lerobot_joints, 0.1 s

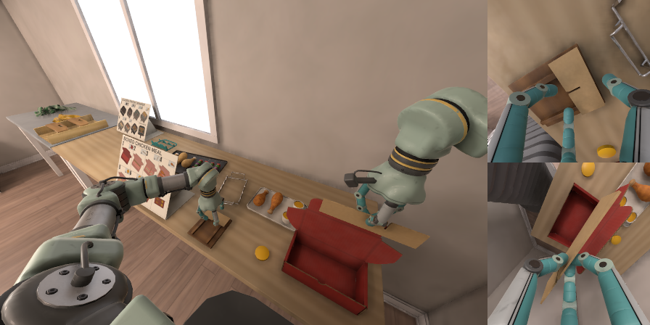R joints 111 26 -96 101 -106 109 -140, 467 -87 329, 0 0 -100, 100 -1 0, 1, tips 0 -9 146, 7 5 145, -5 5 146. L joints 46 62 -58 102 -143 103 1, 438 396 42, 0 0 -100, 100 -2 0, 66, tips 0 65 147, 25 -14 147, -25 -14 147. Torso joints 460. Base. Head 30 35. Camera 103 46 663, 71 41 -58, 50 -87 0
{"right_j1.pos": 111.5, "right_j2.pos": 25.9, "right_j3.pos": -95.8, "right_j4.pos": 101.2, "right_j5.pos": -105.6, "right_j6.pos": 109.1, "right_j7.pos": -140.1, "right_grip.pos": 0, "right_thumb_x.pos": 0.0, "right_thumb_y.pos": -9.0, "right_thumb_z.pos": 146.3, "right_index_x.pos": 7.2, "right_index_y.pos": 5.2, "right_index_z.pos": 144.8, "right_middle_x.pos": -5.0, "right_middle_y.pos": 4.9, "right_middle_z.pos": 146.0, "left_j1.pos": 46.1, "left_j2.pos": 62.2, "left_j3.pos": -58.3, "left_j4.pos": 101.5, "left_j5.pos": -142.7, "left_j6.pos": 103.2, "left_j7.pos": 1.3, "left_grip.pos": 46, "left_thumb_x.pos": 0.0, "left_thumb_y.pos": 65.3, "left_thumb_z.pos": 146.6, "left_index_x.pos": 25.0, "left_index_y.pos": -14.1, "left_index_z.pos": 147.0, "left_middle_x.pos": -24.5, "left_middle_y.pos": -14.3, "left_middle_z.pos": 146.8, "t1.pos": 459.9, "forward.pos": 0.0, "left.pos": 0.0, "turn_left.pos": 0.0, "pan.pos": 30.0, "tilt.pos": 34.9}

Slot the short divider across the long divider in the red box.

{"right_j1.pos": 111.5, "right_j2.pos": 25.9, "right_j3.pos": -95.8, "right_j4.pos": 101.2, "right_j5.pos": -105.6, "right_j6.pos": 109.1, "right_j7.pos": -140.1, "right_grip.pos": 0, "right_thumb_x.pos": 0.0, "right_thumb_y.pos": 2.7, "right_thumb_z.pos": 140.0, "right_index_x.pos": -2.1, "right_index_y.pos": -0.9, "right_index_z.pos": 138.8, "right_middle_x.pos": 6.5, "right_middle_y.pos": -4.1, "right_middle_z.pos": 138.0, "left_j1.pos": 44.4, "left_j2.pos": 61.6, "left_j3.pos": -58.3, "left_j4.pos": 100.5, "left_j5.pos": -143.1, "left_j6.pos": 101.1, "left_j7.pos": 1.9, "left_grip.pos": 46, "left_thumb_x.pos": 0.0, "left_thumb_y.pos": 64.8, "left_thumb_z.pos": 146.5, "left_index_x.pos": 25.3, "left_index_y.pos": -14.4, "left_index_z.pos": 147.1, "left_middle_x.pos": -25.1, "left_middle_y.pos": -14.1, "left_middle_z.pos": 146.9, "t1.pos": 459.9, "forward.pos": 0.0, "left.pos": -0.1, "turn_left.pos": 0.0, "pan.pos": 29.9, "tilt.pos": 34.9}
